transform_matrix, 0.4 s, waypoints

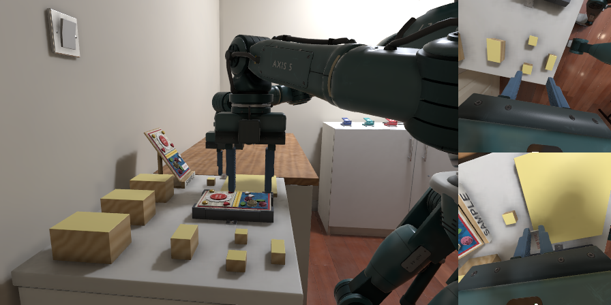R 544 -184 54, 1 -1 -100, -100 2 -1, 17. L 449 213 138, 0 0 -100, -100 1 0, 50. Base. Camera 426 710 291, 11 -97 -19, -99 -12 0
right matrix: -0.019 -1.000 0.009 0.544 -1.000 0.019 -0.005 -0.184 0.005 -0.009 -1.000 0.054; gripper: 0.017
left matrix: -0.012 -1.000 0.003 0.449 -1.000 0.012 -0.001 0.213 0.001 -0.003 -1.000 0.138; gripper: 0.050
base: 0.000 0.000 0.000

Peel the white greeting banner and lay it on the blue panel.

right matrix: -0.019 -1.000 0.000 0.466 -1.000 0.019 0.002 -0.102 -0.002 0.000 -1.000 0.062; gripper: 0.011
